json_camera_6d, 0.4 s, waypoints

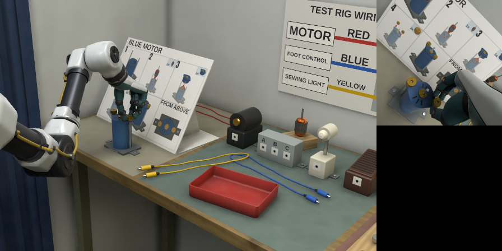R -173 -31 1397, -3 93 38, 61 -28 74, 19, tips 16 30 124, 23 63 125, 6 64 125, -10 43 56, -22 42 51. Base. Camera 1477, 2 -93 -38
{"arm": {"position": [-0.173, -0.031, 1.397], "rotation": [-0.791, -0.251, 0.557, 0.611, -0.283, 0.740], "gripper": 0.019, "thumb": [0.016, 0.030, 0.124], "index": [0.023, 0.063, 0.125], "middle": [0.006, 0.064, 0.125], "ring": [-0.010, 0.043, 0.056], "little": [-0.022, 0.042, 0.051]}, "base": [0.000, 0.000, 0.000]}

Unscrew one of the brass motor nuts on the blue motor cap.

{"arm": {"position": [-0.173, -0.031, 1.397], "rotation": [0.006, -0.376, 0.926, 1.000, 0.022, 0.003], "gripper": 0.011, "thumb": [0.015, 0.034, 0.124], "index": [0.023, 0.060, 0.125], "middle": [0.006, 0.060, 0.125], "ring": [-0.010, 0.040, 0.066], "little": [-0.021, 0.039, 0.060]}, "base": [0.000, 0.000, 0.000]}
